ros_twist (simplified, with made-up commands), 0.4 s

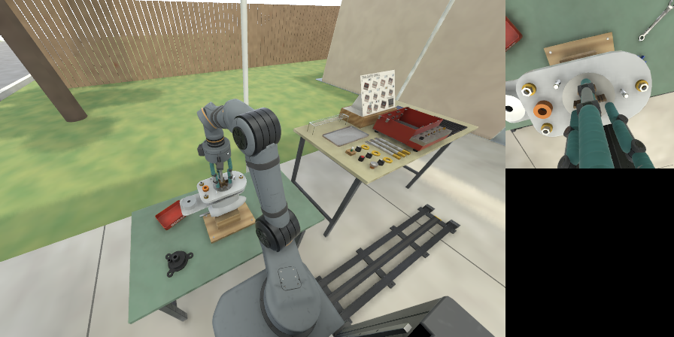R 540 14 324, 0 0 -100, 50 -87 0, 50. Base. Camera 15 131 863, 66 -34 -67, -45 -89 0

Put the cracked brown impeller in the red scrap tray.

twist: {linear: {x: 0.001, y: 0.001, z: -0.014}, angular: {x: 0.00, y: 0.00, z: 0.00}}
gripper: {position: 0.010}
cmd_vel: {linear: {x: 0.000, y: 0.000}, angular: {z: 0.000}}
